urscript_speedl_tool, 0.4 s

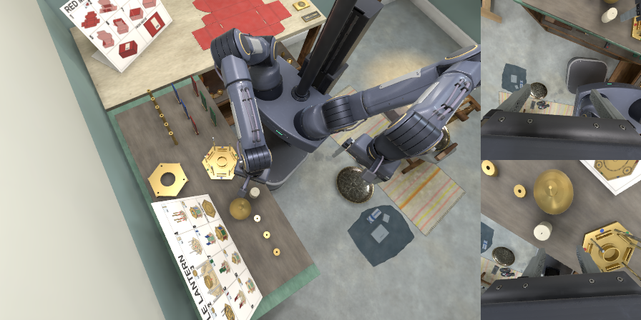R 74 797 208, 0 100 0, -95 0 32, 56. L 363 603 197, 0 100 0, -71 0 71, 110. Base. Camera 908, 5 94 33, 100 -5 0

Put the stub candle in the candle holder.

speedl(in_tool([0.057, -0.076, 0.014, 0.00, -0.02, -0.12]), a=5) # right
rq_move(124) # right
speedl(in_tool([0.000, -0.001, 0.000, 0.00, 0.00, 0.00]), a=5) # left
rq_move(0) # left
set_base([0.000, 0.000, 0.000])
